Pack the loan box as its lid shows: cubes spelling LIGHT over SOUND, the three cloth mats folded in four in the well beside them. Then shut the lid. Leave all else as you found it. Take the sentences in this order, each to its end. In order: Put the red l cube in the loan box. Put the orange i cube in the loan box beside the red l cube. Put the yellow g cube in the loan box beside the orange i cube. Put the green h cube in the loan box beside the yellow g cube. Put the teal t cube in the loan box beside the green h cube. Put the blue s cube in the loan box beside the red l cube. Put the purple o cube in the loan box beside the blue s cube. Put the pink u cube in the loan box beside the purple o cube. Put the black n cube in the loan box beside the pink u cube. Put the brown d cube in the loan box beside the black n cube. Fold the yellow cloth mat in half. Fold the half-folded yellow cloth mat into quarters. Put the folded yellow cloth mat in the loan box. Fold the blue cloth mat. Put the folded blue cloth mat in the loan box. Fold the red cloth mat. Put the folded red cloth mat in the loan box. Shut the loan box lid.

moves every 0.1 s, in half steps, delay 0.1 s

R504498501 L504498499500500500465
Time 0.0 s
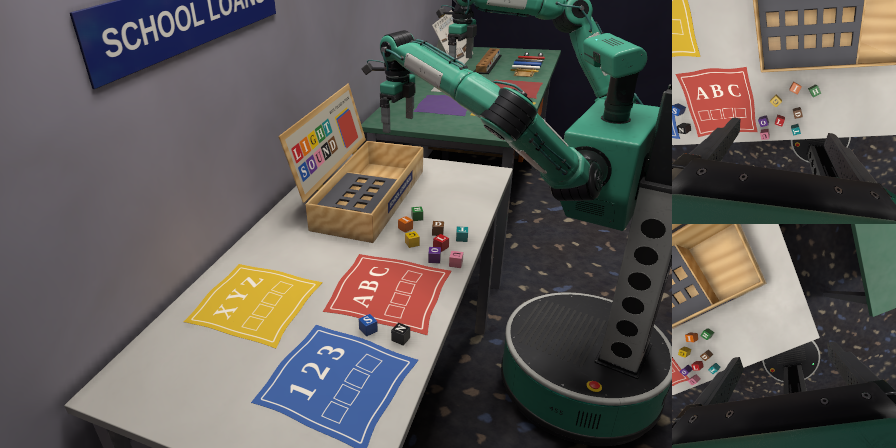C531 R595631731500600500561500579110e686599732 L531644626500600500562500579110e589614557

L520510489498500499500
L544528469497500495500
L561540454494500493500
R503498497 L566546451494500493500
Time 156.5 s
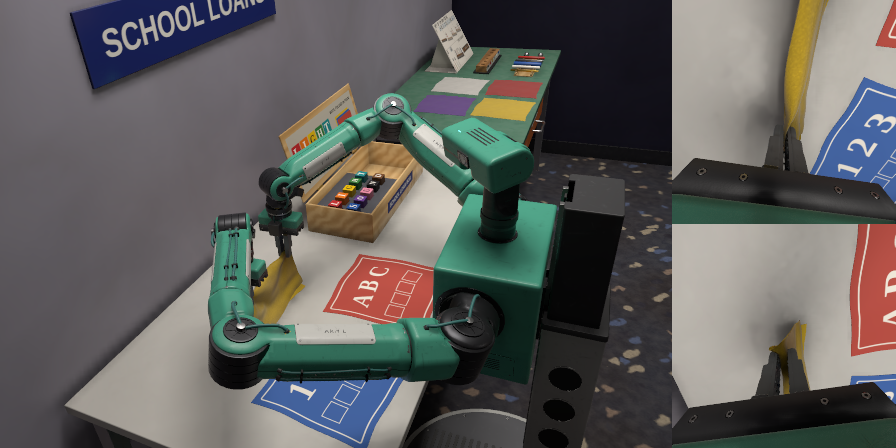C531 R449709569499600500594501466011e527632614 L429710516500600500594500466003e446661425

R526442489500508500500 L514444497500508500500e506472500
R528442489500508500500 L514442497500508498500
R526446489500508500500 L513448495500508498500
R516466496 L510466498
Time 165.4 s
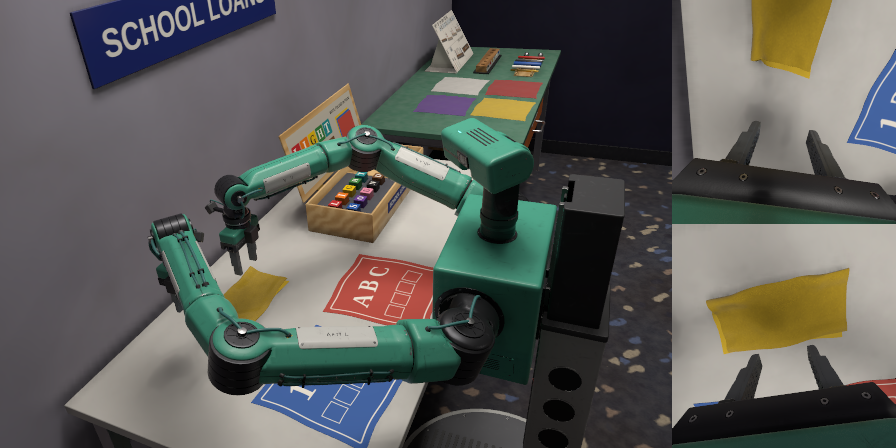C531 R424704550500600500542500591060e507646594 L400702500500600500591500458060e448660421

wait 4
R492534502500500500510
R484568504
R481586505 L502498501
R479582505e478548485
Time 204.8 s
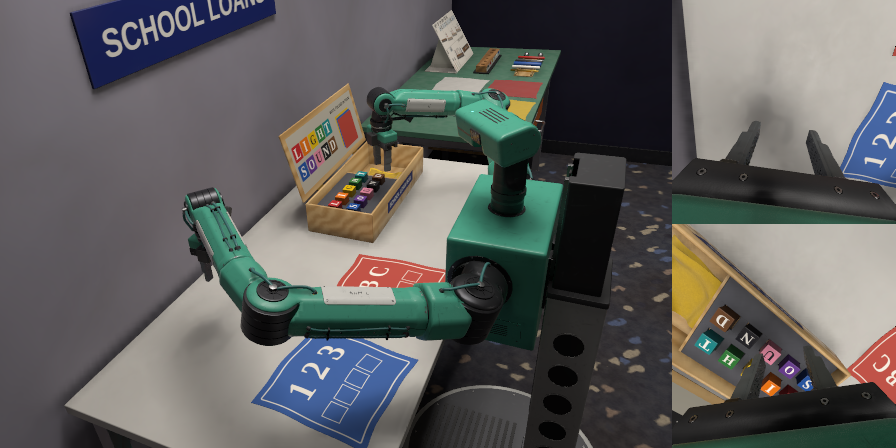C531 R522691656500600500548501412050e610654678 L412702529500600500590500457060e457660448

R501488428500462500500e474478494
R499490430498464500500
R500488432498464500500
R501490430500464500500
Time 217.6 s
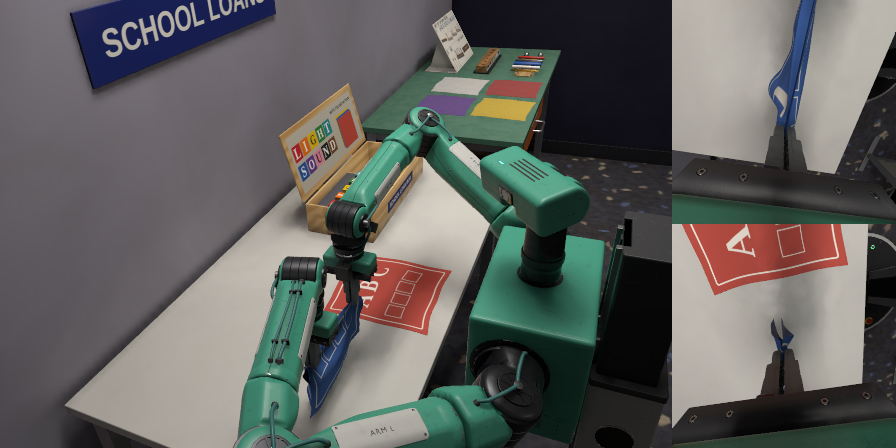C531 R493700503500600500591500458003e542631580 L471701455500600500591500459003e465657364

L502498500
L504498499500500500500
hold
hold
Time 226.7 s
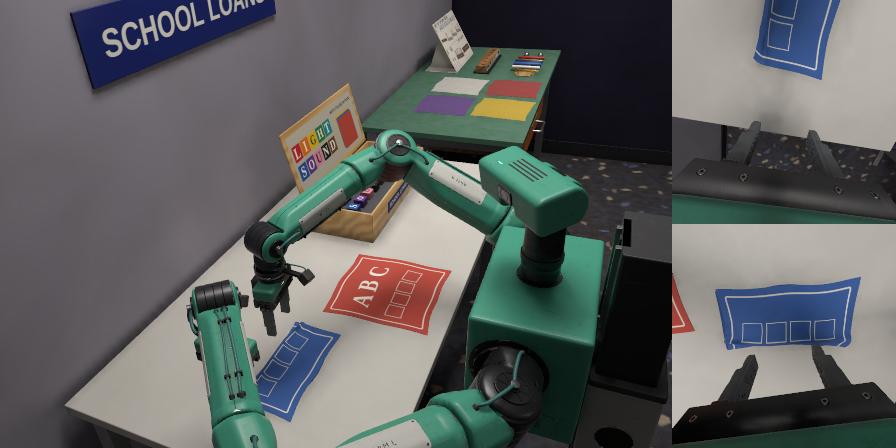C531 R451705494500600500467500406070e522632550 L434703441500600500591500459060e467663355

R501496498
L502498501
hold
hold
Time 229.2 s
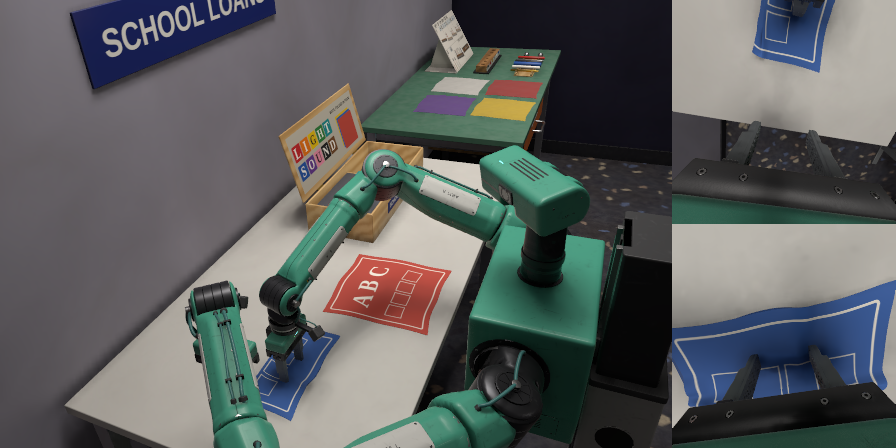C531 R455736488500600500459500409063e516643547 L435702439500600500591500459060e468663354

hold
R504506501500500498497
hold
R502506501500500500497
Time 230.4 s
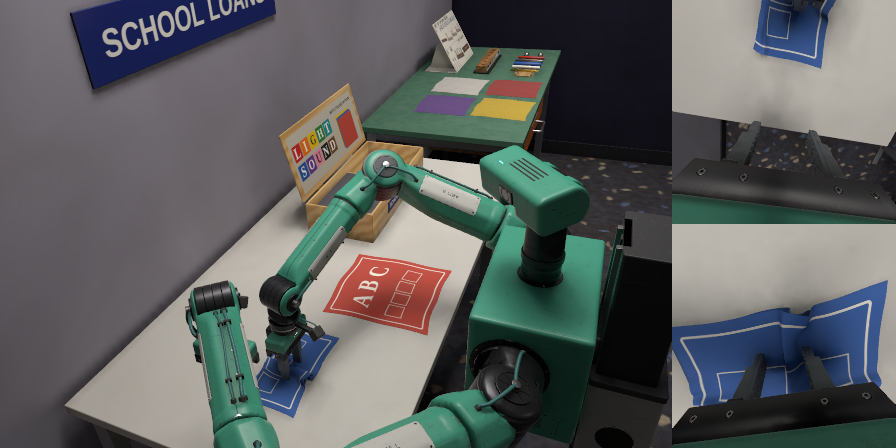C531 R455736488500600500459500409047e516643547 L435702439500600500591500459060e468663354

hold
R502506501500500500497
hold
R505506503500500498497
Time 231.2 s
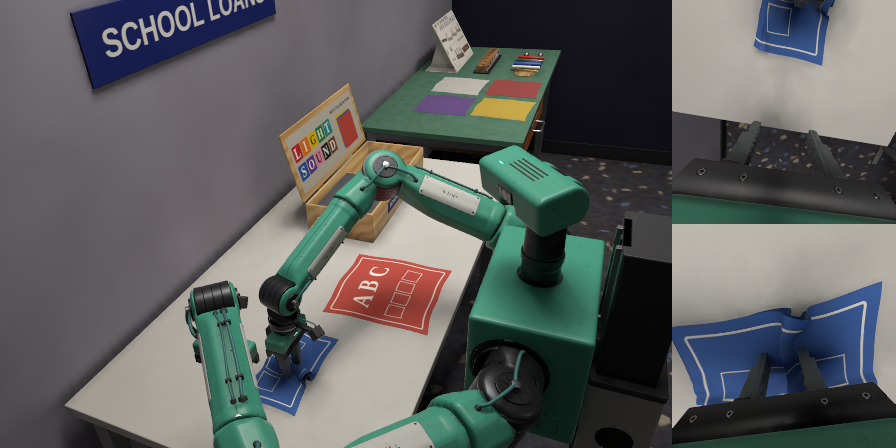C531 R455736488500600500459500409037e516643547 L435702439500600500591500459060e468663354

hold
R502506501500500500497
hold
R505506503500500500497
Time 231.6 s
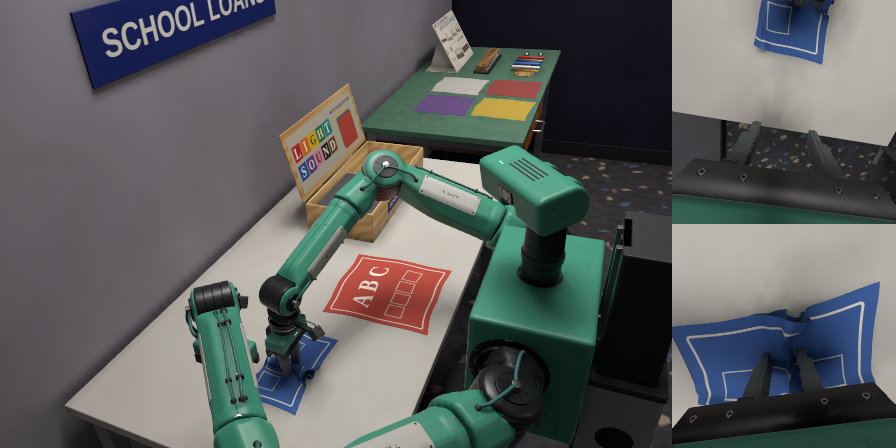C531 R455736488500600500459500409031e516643547 L435702439500600500591500459060e468663354

hold
R502506501500500500497
hold
R502506501500500500497
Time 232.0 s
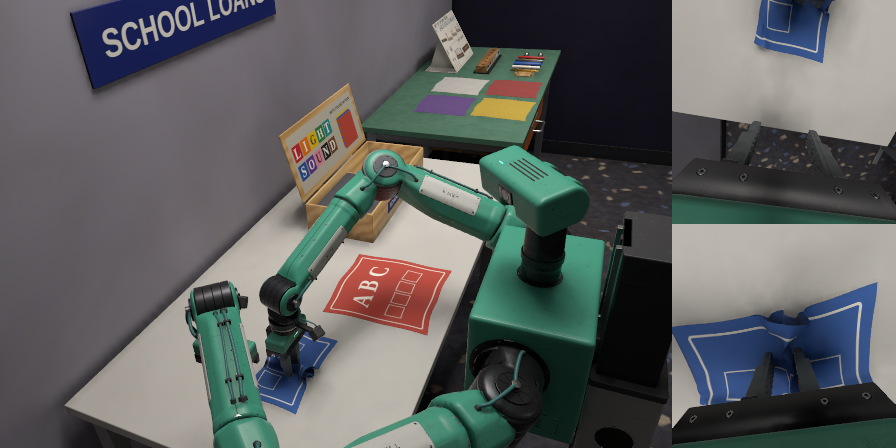C531 R455736488500600500459500409026e516643547 L435702439500600500591500459060e468663354

hold
R504506501500500498497
hold
R502506501500500500497
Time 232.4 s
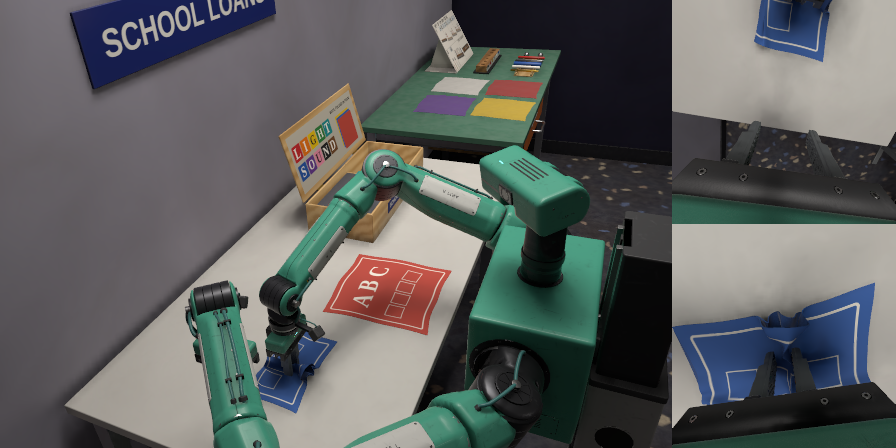C531 R455736488500600500459500409021e516643547 L435702439500600500591500459060e468663354

hold
R502506501500500500497
hold
R502506501500500500497
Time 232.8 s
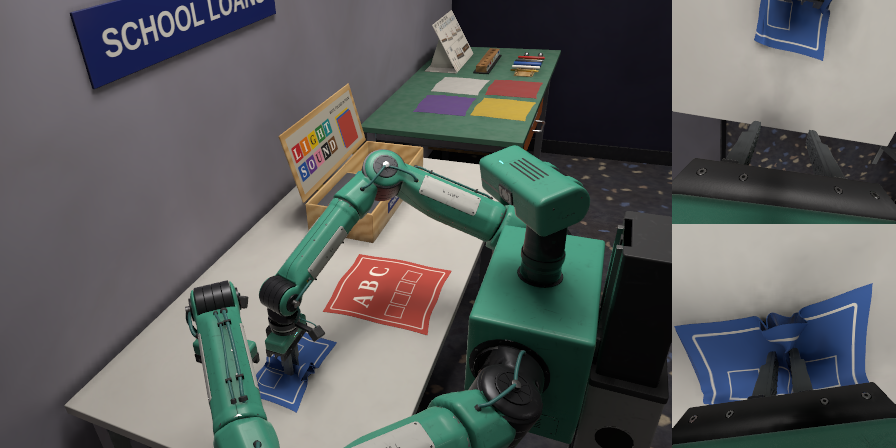C531 R455736488500600500458500409016e516643547 L435702439500600500591500459060e468663354

hold
R504506501500500500497
hold
R502506501500500500497
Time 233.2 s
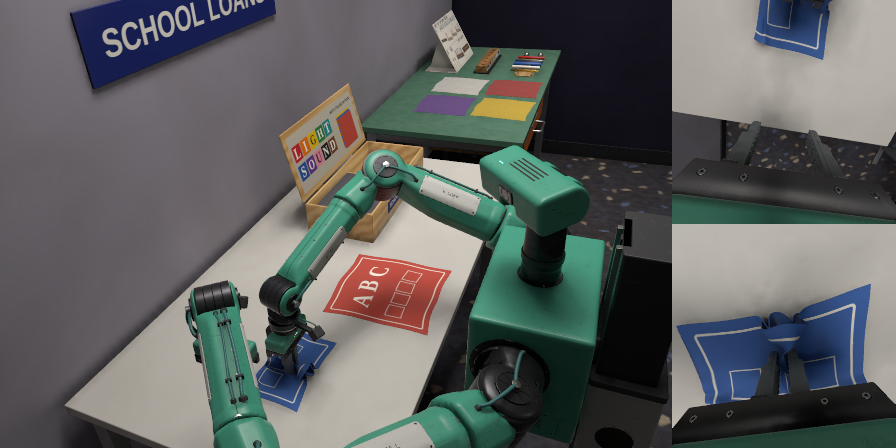C531 R455736488500600500458500409012e516643547 L435702439500600500591500459060e468663354

hold
hold
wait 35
R502504501498500500496
hold
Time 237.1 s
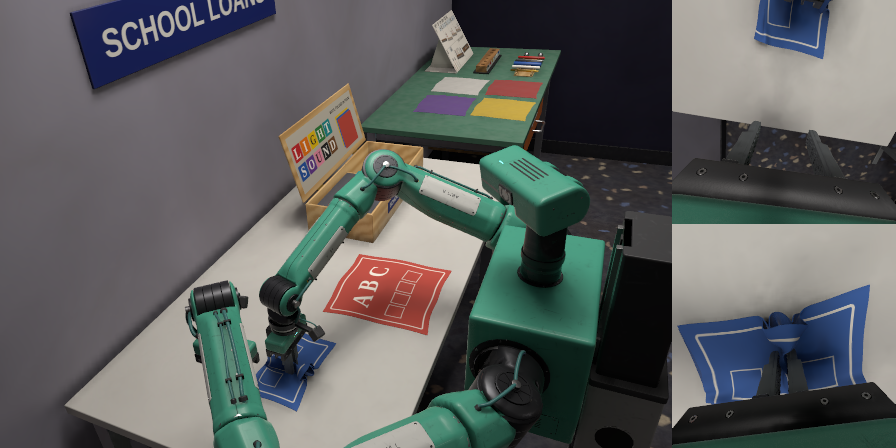C531 R455736488500600500458500409009e516643547 L435702439500600500591500459060e468663354

hold
R504504501500500500497
hold
hold
R503480503
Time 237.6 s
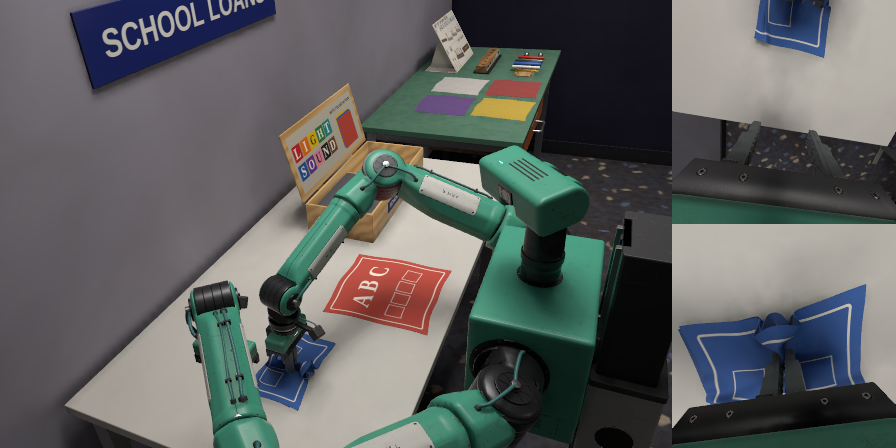C531 R455736488500600500458500409004e516643547 L435702439500600500591500459060e468663354

R503454503
R503438503
R504436501
R504438501
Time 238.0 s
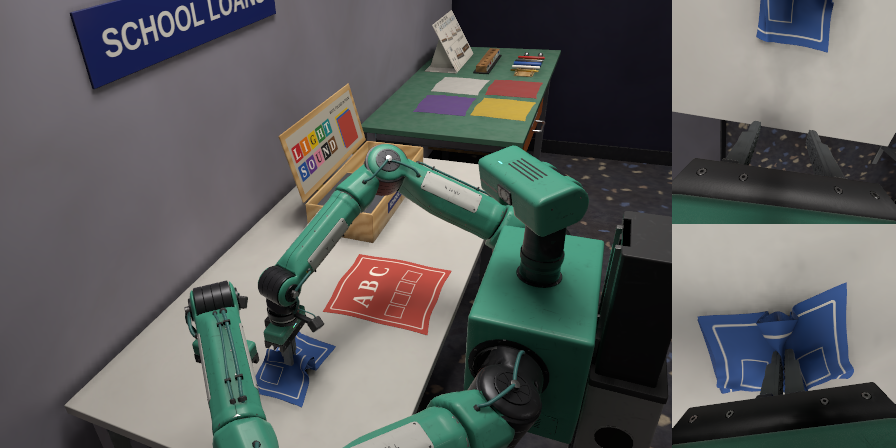C531 R455728488499600500458500409004e518639548 L435702439500600500591500459060e468663354

R502436501
R503436503
R503436503
R504440507
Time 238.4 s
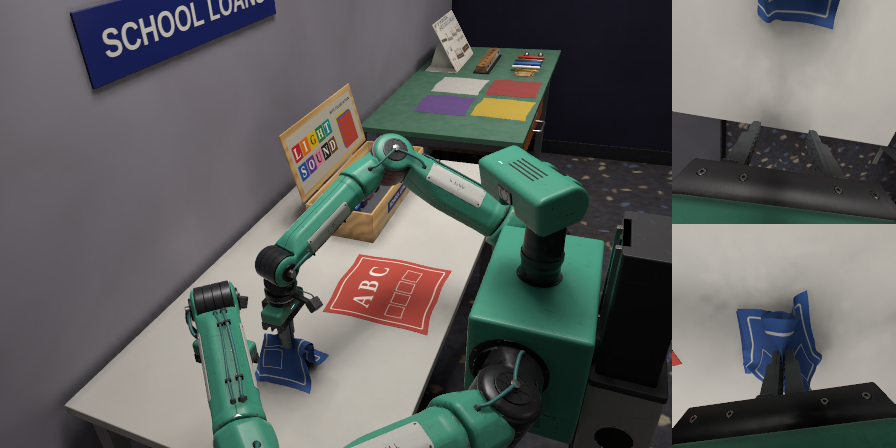C531 R455715488500600500458500409004e521634549 L435702439500600500591500459060e468663354

R507442513
R511446528
R515448542e524478521
R519452551e530478528
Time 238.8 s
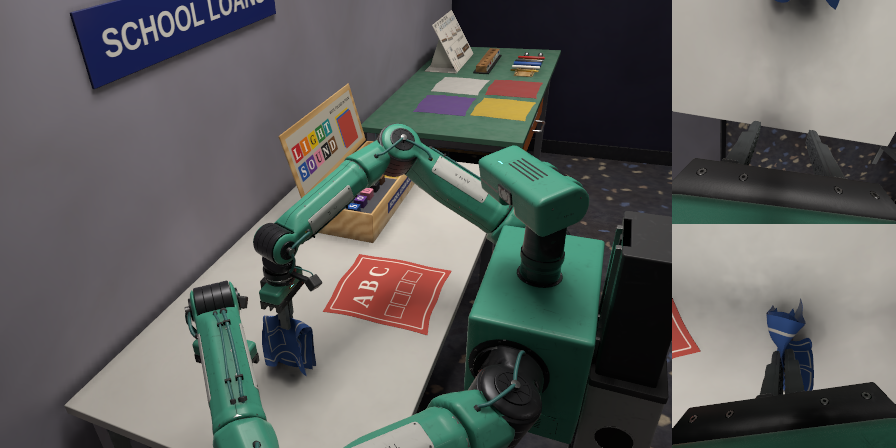C531 R456703491499600500458500409004e525629551 L435702439500600500591500459060e468663354

R522452554
R521454559
R521454559
R521454559
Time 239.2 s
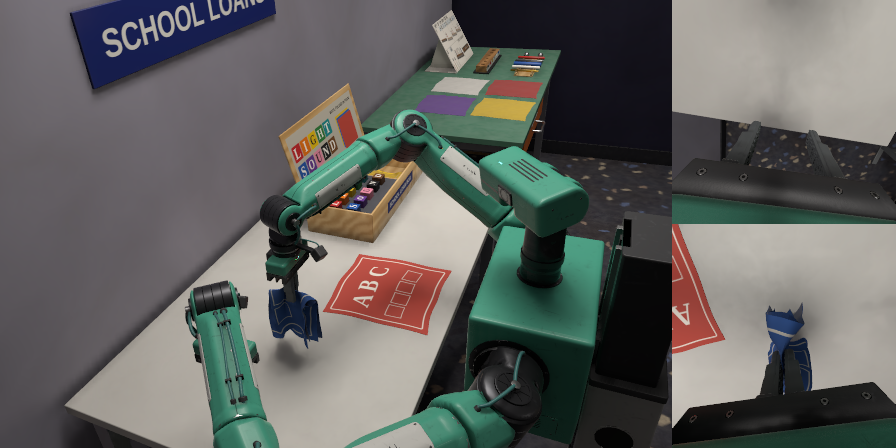C531 R460693502499600500458499409004e533624559 L435702439500600500591500459060e468663354

R523452560
R523454558
R523454558
R523454558501500498500
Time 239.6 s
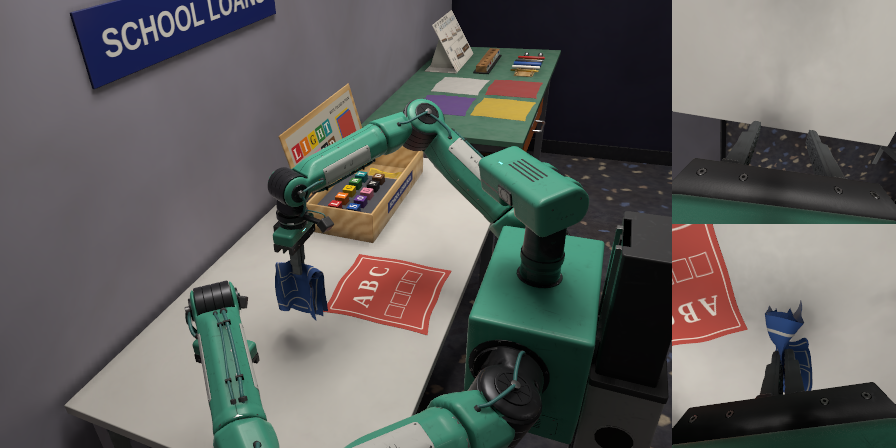C531 R464684515499600499458499409004e541621568 L435702439500600500591500459060e468663354

R520456555
R513472536
hold
hold
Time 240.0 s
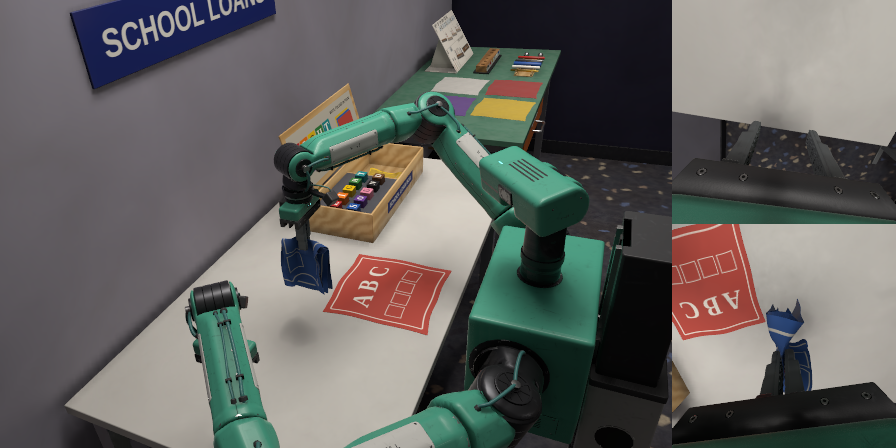C531 R467676525500600500459500409004e547619573 L435702439500600500591500459060e468663354

hold
hold
hold
hold
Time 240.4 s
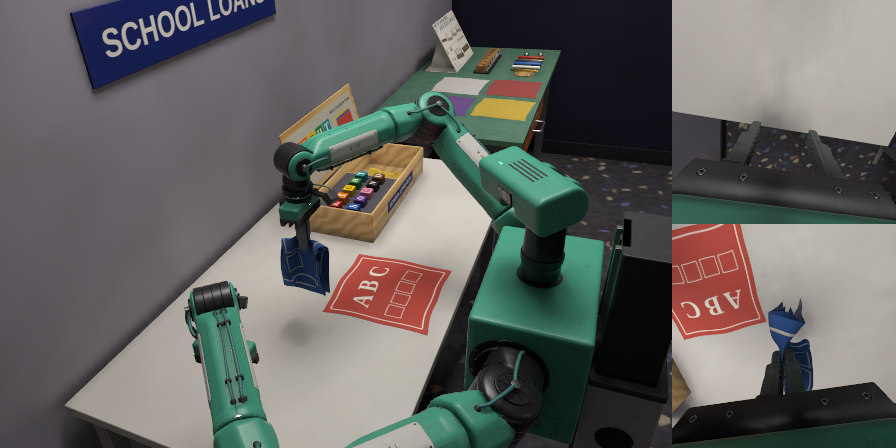C531 R467676525501600500459500409004e547619573 L435702439500600500591500459060e468663354

R503500503
hold
hold
hold
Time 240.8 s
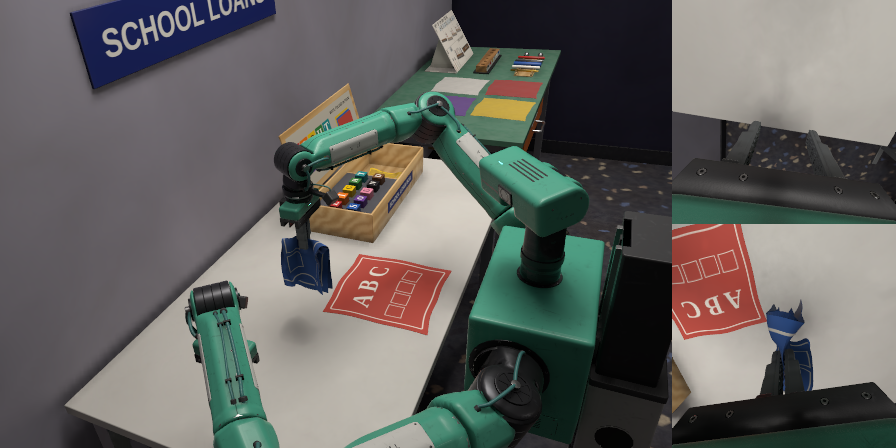C531 R467676526501600500458500409004e547619573 L435702439500600500591500459060e468663354

hold
hold
hold
hold
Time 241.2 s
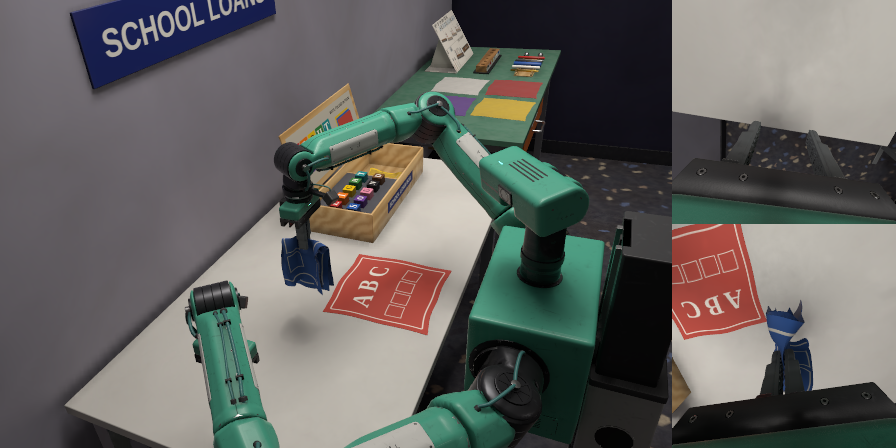C531 R467676526501600500458500409004e547619573 L435702439500600500591500459060e468663354

hold
hold
hold
hold
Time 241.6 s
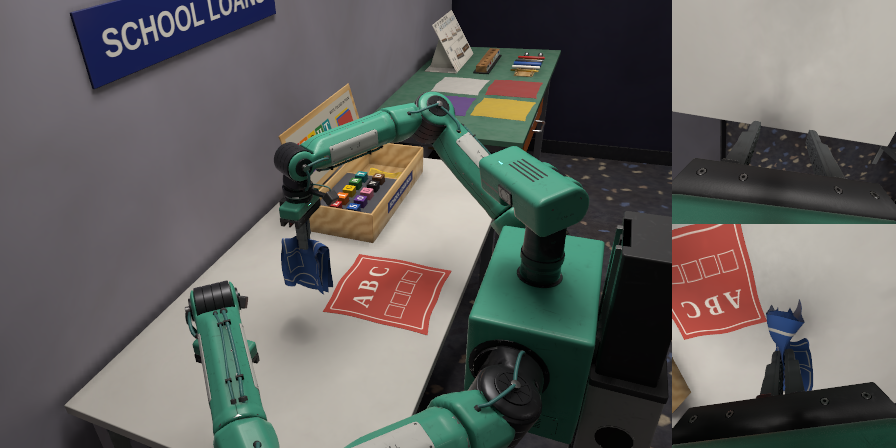C531 R467676526501600500458500409004e547619573 L435702439500600500591500459060e468663354

hold
hold
hold
hold
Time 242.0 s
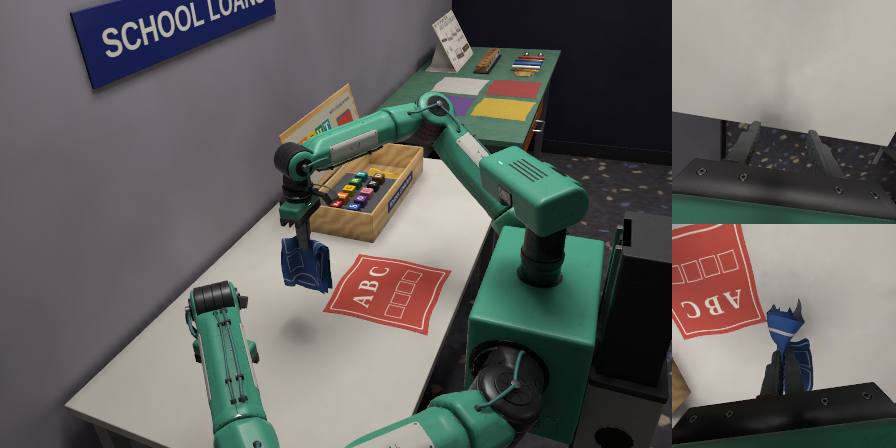C531 R467676526501600500458500409004e547619573 L435702439500600500591500459060e468663354

hold
hold
hold
hold
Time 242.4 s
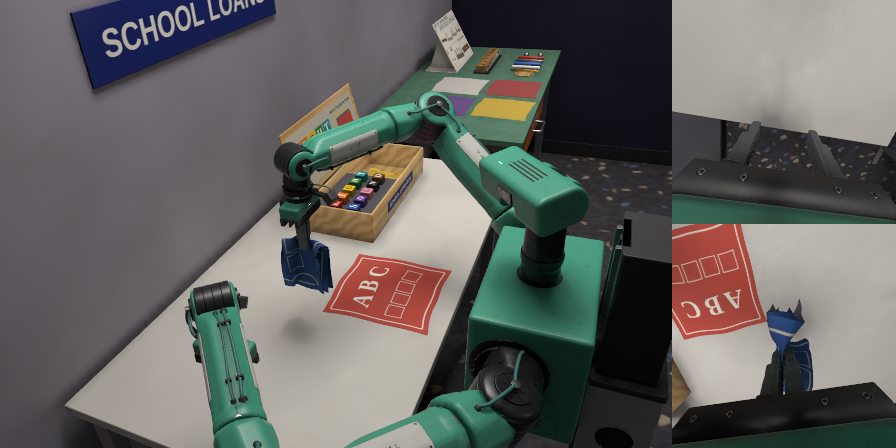C531 R467676526501600500458500409004e547619573 L435702439500600500591500459060e468663354

hold
B500495500
B500485500
R505498505 B500473501
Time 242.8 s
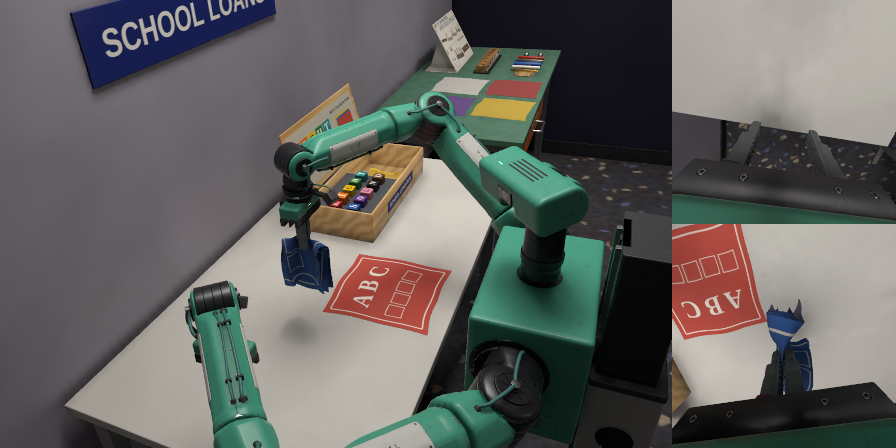C531 R467676526501600500458500409004e547619574 L435702439500600500591500459060e469663355

B500462500
B499453500
B499445500
B500438501
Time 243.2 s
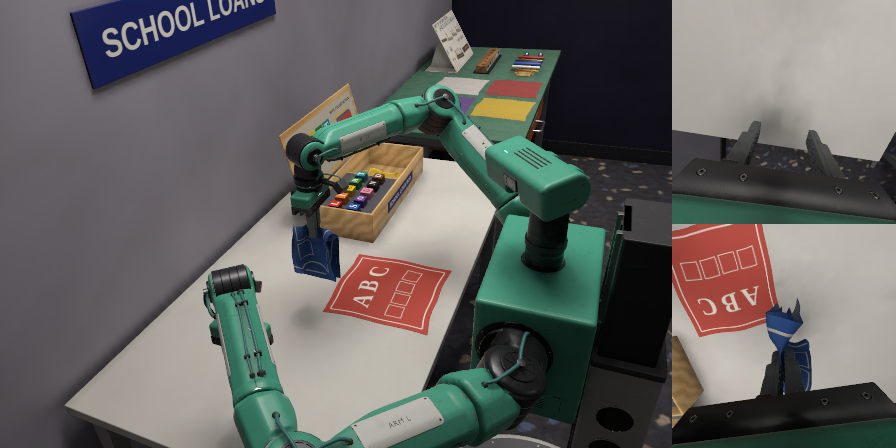C531 R474676540501600500458500409004e554619588 L441702453500600500591500459060e475663368

B500434501
B500433500
B499433500
B499435500
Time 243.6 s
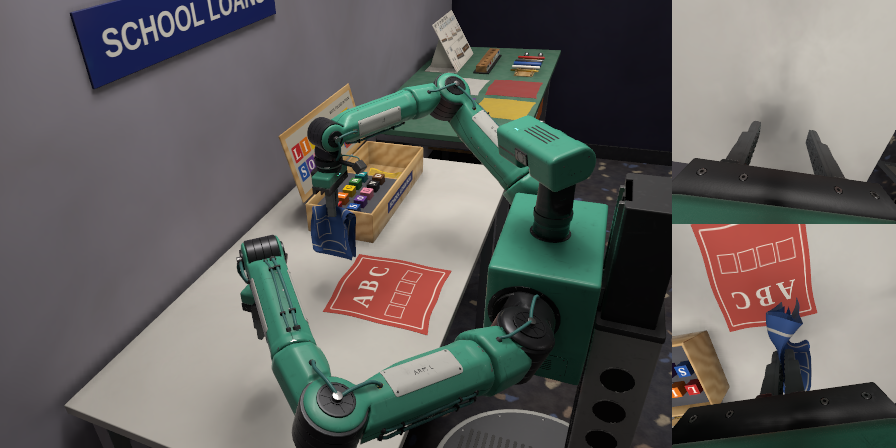C531 R485676565501600500459500409004e565619612 L453702478500600500591500459060e486663393

B500440500
B500447500
B500454500
B500464500
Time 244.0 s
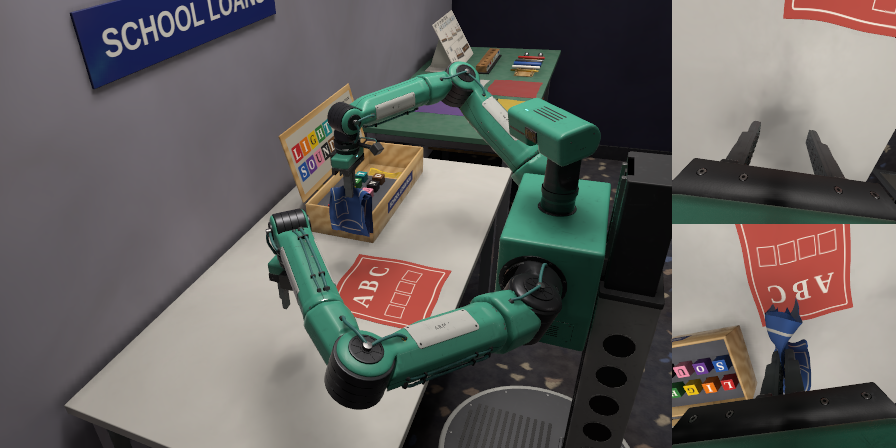C531 R496676588500600500459500409004e575619635 L464702501500600500591500459060e498663416

B500475500
B499488500
hold
hold
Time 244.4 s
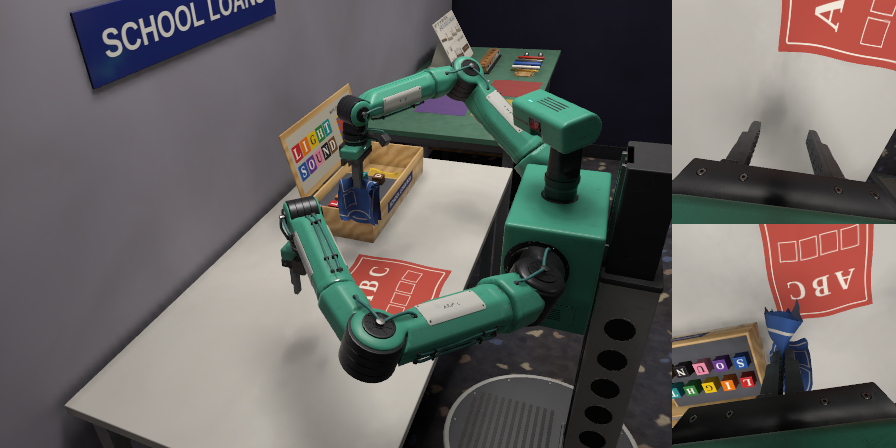C531 R501676599500600500459500409004e580619646 L469702512500600499591500459060e502663426

L501498498
hold
hold
hold
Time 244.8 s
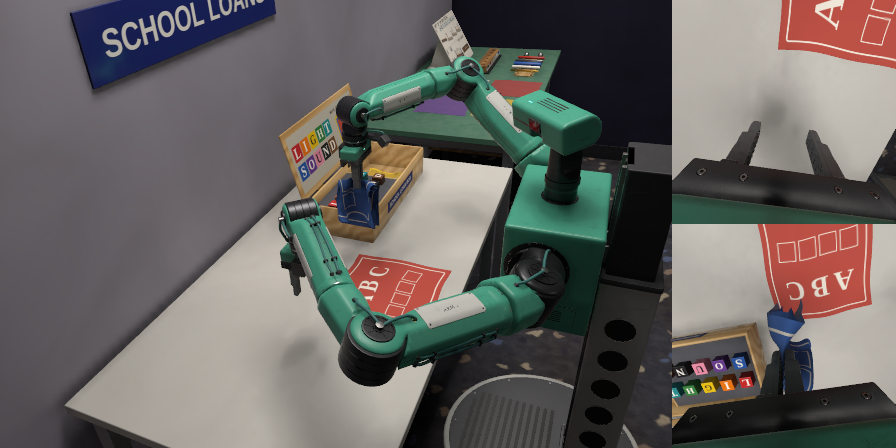C531 R501676598501600500459500409004e580619645 L468702511500600500591500459060e502663426

hold
hold
R504498534
R506498566
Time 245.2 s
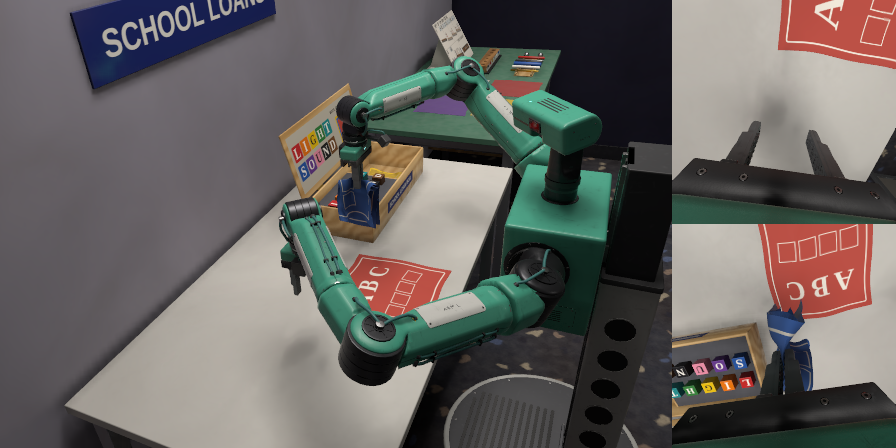C531 R501676598501600500459500409004e580619645 L468702511500600500591500459060e502663426

R506498583
R506498581
R505498577
R505498579
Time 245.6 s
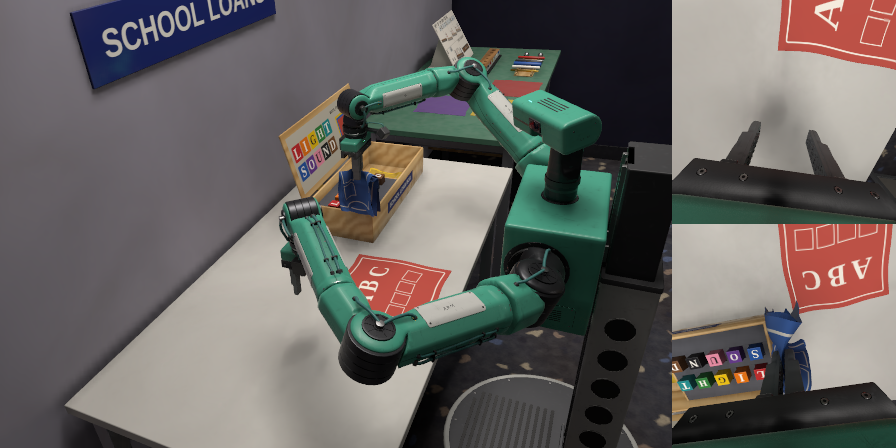C531 R501676613501600500459500409004e585622653 L468702511500600500591500459060e502663426

R505498579e518512524
R504498581
R505498579
R505500579
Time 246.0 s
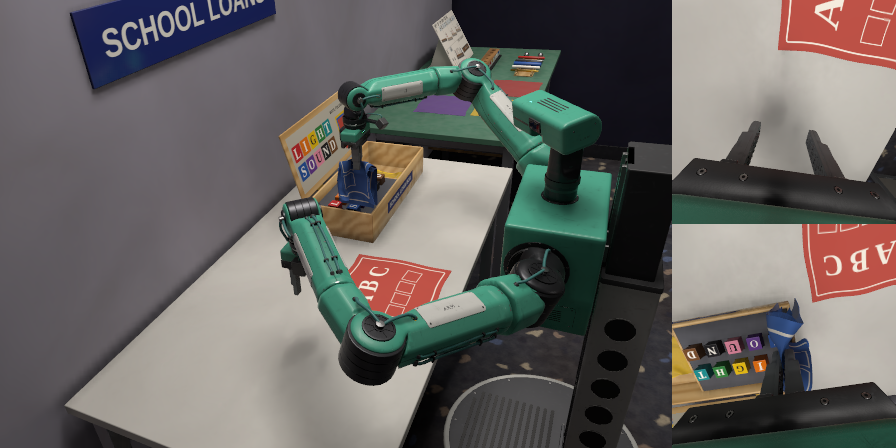C531 R502675629501600500459500409004e589625659 L468702511500600500591500459060e502663426

R505498577
R505498577
R505498579
R507498577500500502500e510512514
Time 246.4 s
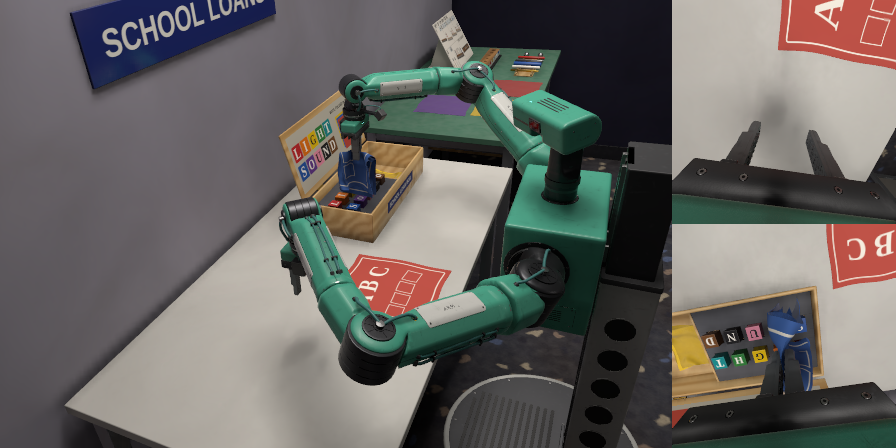C531 R502676646501600500459500409004e593629664 L468702511500600500591500459060e502663426

R511498578e512510514
R515500577
R521502575
R525502574
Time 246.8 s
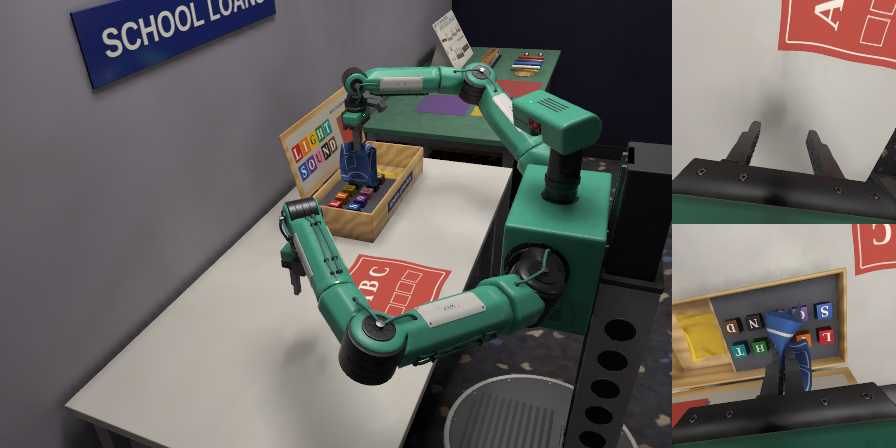C531 R503676663500600500459499409004e596631668 L468702511500600500591500459060e502663426

R529502573
R529502573
R529504573
R528504569
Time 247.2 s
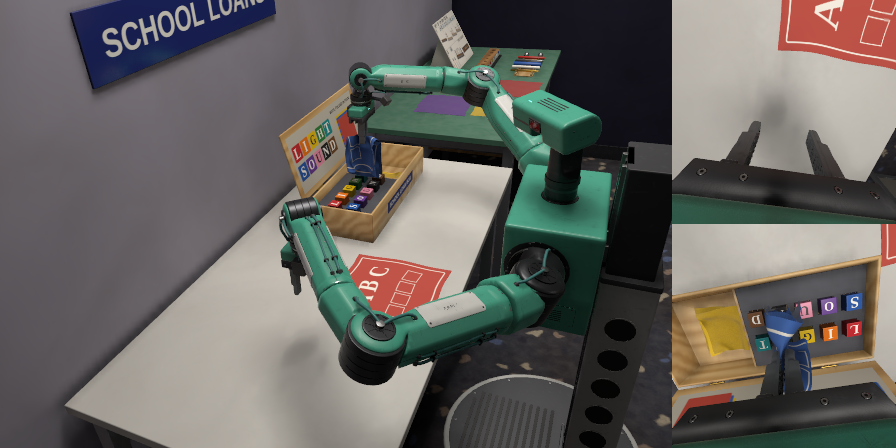C531 R508677678500600499459499409004e601635672 L469702511500600500591500459060e502663426

R518502541
R507498513
R502496500
hold
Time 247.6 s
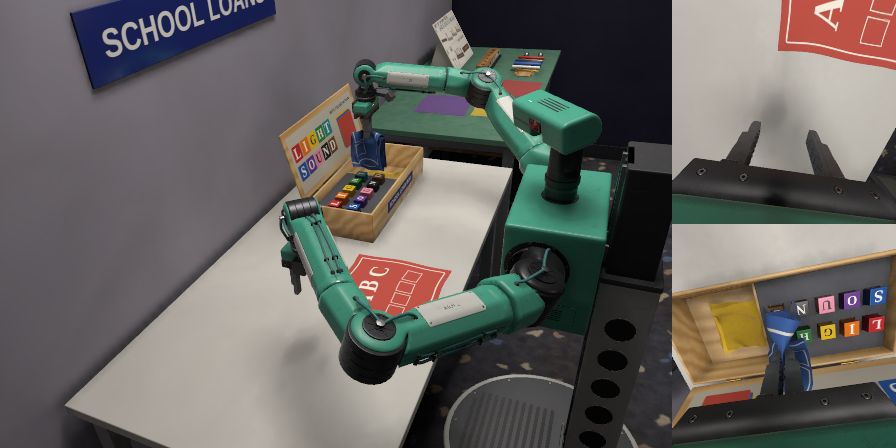C531 R512678688500600499459499409004e603637674 L469702511500600500591500459060e502663426

hold
hold
hold
hold
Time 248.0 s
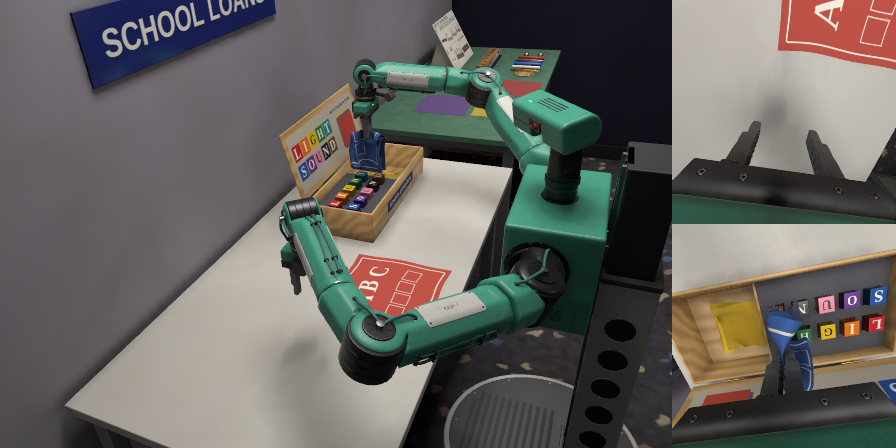C531 R512677688500600500459500409004e603637674 L468702511500600500591500459060e502663426

hold
hold
hold
hold
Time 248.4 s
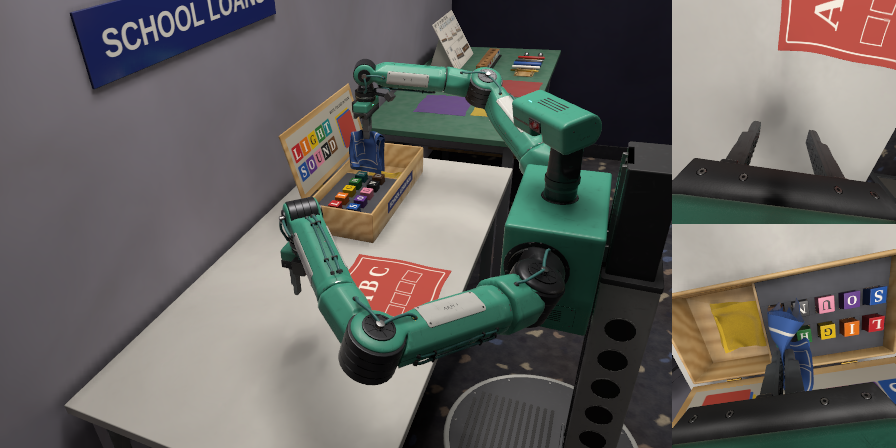C531 R512677688500600500459500409004e603637674 L468702511500600500591500459060e502663426

hold
hold
hold
hold
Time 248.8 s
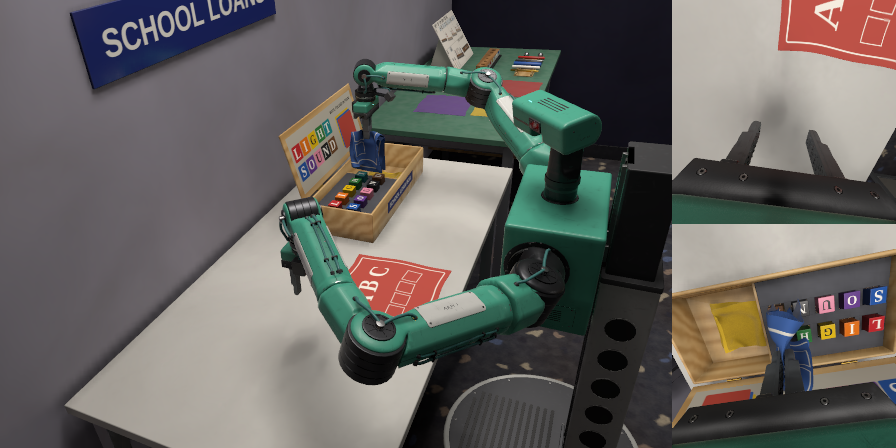C531 R512677688500600500459500409004e603637674 L468702511500600500591500459060e502663426

hold
hold
hold
hold
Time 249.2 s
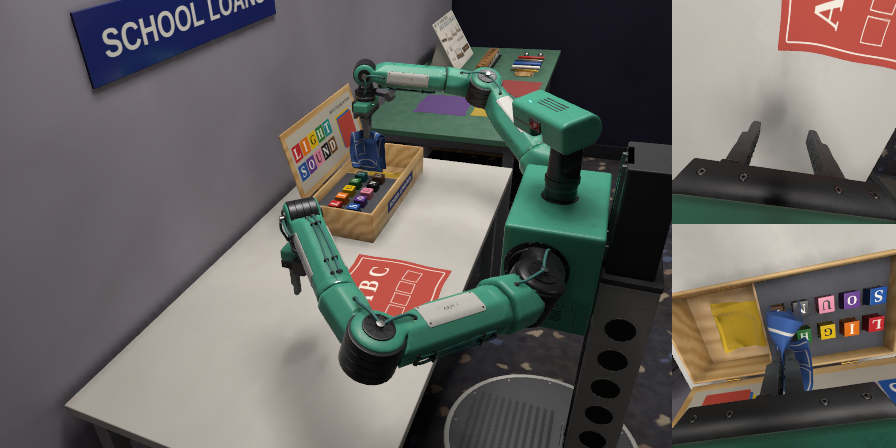C531 R512677688500600500459500409004e603637674 L468702511500600500591500459060e502663426

hold
hold
hold
hold
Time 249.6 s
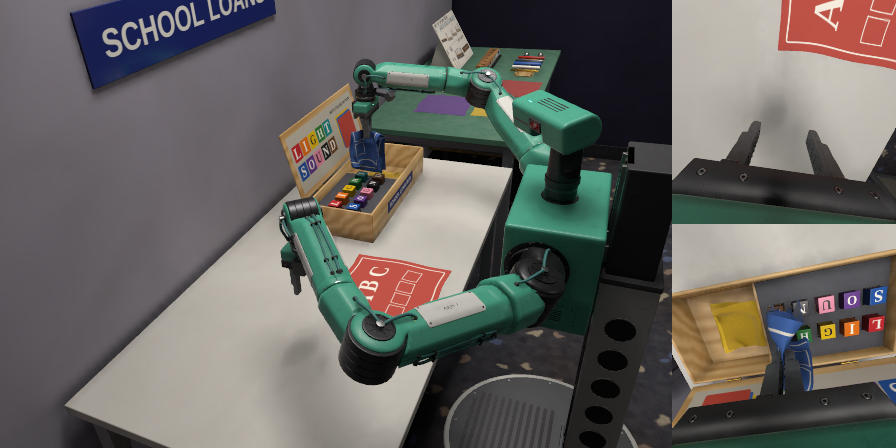C531 R512677688500600500459500409004e603637674 L468702511500600500591500459060e502663426

hold
hold
hold
R502500501
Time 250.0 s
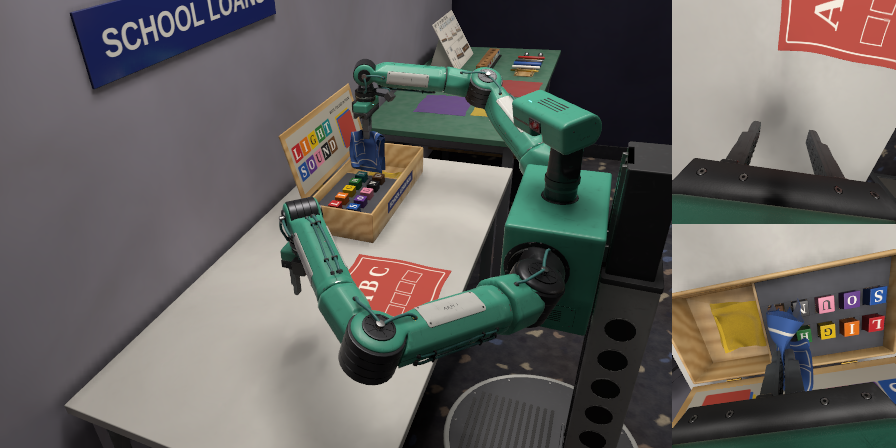C531 R512677688500600500459500409004e603637674 L468702511500600500591500459060e502663426

R510510514e500500500
R518522531
R522526538
R520528540
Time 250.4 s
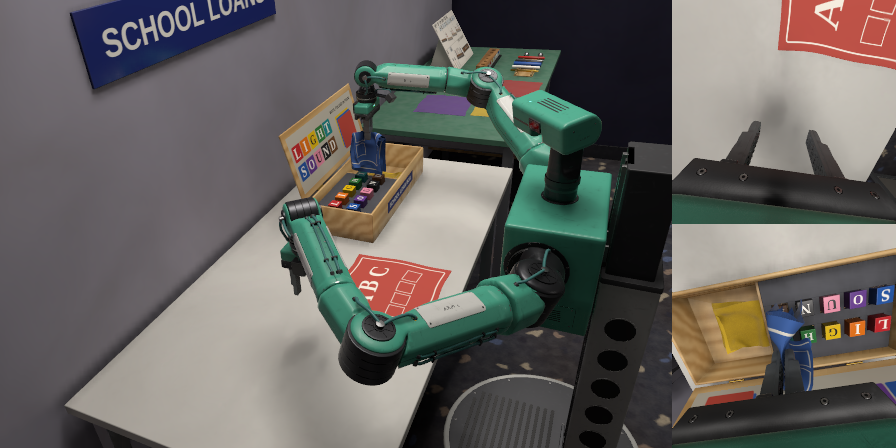C531 R513680691500600500459500409004e604637675 L468702511500600500591500459060e502663426

R520528538
R519528536
R519528536
R519530534
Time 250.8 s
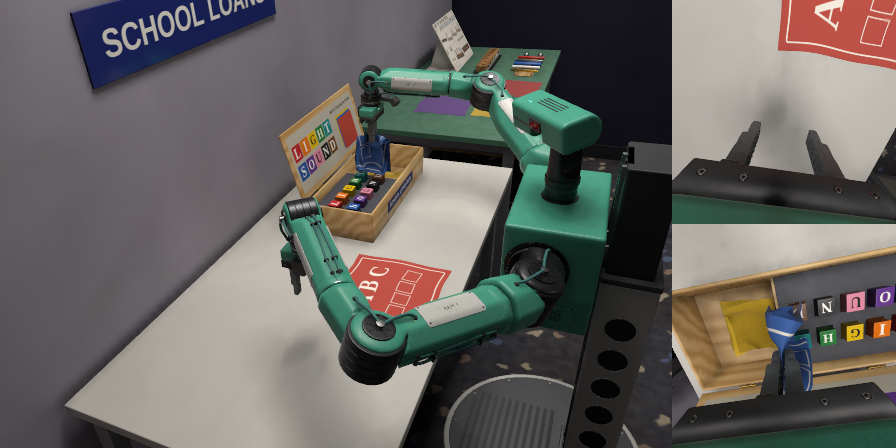C531 R517686700500600500459500409004e607641678 L468702511500600500591500459060e502663426

R519534534
R518536533
R518534533
R518534533
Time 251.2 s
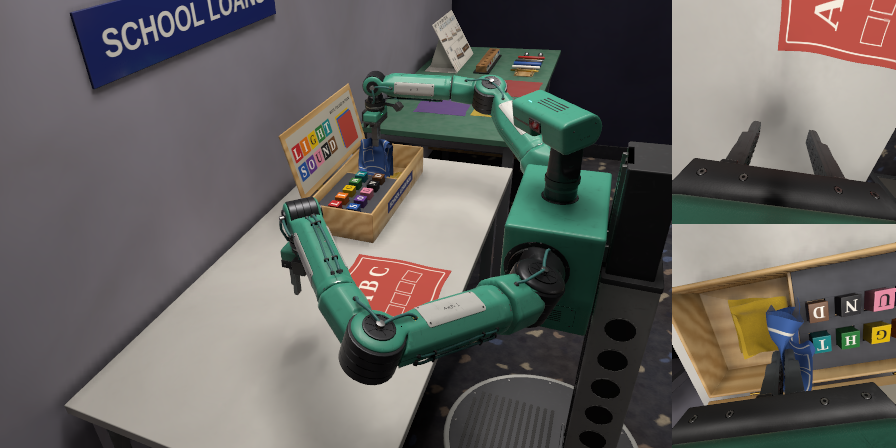C531 R520694707500600500459500409004e609645681 L469702511500600500591500459060e502663426

R516536531
R516536531
R518536531
R518534531
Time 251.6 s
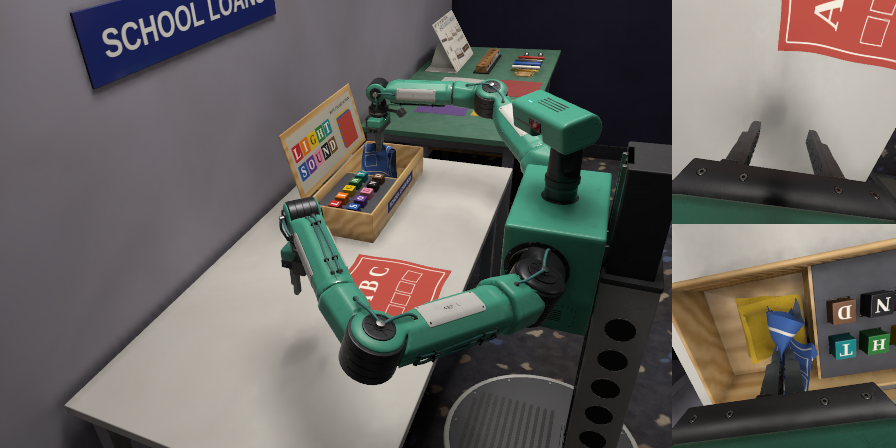C531 R524702714500600500459500409004e611649683 L469702511500600500591500459060e502663426

R517534529
R518536531
R516536531e497514503
R516536531
